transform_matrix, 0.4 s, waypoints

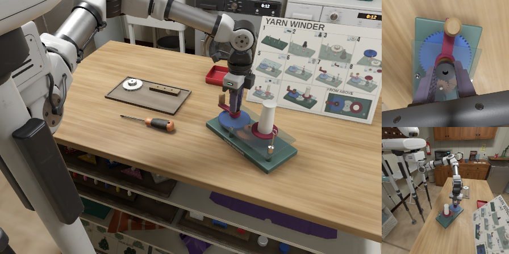R 694 -288 919, 0 0 -100, 99 -16 0, 28. Base. Camera -59 -451 1470, 71 29 -64, 38 -93 -1
matrix: 0.163 0.987 0.004 0.694 0.987 -0.163 -0.004 -0.288 -0.003 0.004 -1.000 0.919; gripper: 0.028
base: 0.000 0.000 0.000

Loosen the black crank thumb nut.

matrix: 0.112 0.994 0.001 0.694 0.994 -0.112 0.006 -0.287 0.006 0.000 -1.000 0.919; gripper: 0.043
